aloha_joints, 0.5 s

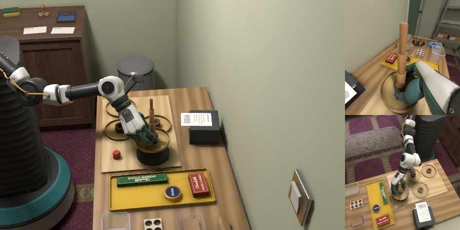R joints 43 35 60 -5 -66 91, 599 -631 97, 54 -3 -84, -6 -100 0, 35, tips 16 20 124, 24 70 126, 7 71 125, -10 43 55, -22 42 51. Torso joints 290. Base. Camera 350 -1749 1095, 22 75 -62, 96 -28 0
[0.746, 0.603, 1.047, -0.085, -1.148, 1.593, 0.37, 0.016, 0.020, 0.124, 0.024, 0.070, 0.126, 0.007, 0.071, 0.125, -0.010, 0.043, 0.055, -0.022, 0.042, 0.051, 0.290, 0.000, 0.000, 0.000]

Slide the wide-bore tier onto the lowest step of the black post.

[0.729, 0.589, 1.000, -0.102, -1.090, 1.617, 0.21, 0.017, 0.036, 0.121, 0.023, 0.061, 0.123, 0.006, 0.063, 0.123, -0.010, 0.043, 0.056, -0.022, 0.042, 0.051, 0.290, 0.000, 0.000, 0.000]
